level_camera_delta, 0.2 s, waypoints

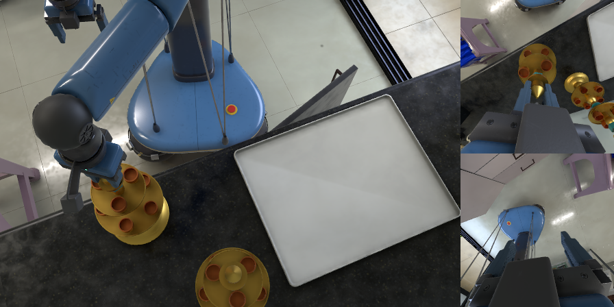R -344 867 645, 0 100 0, -100 0 -8, 94. L -222 755 254, 0 100 0, 96 0 -27, 26. Base. Camera 1062, 0 93 37, 100 0 0

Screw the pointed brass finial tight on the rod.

R500500500 L500500500500500500506 B500500500
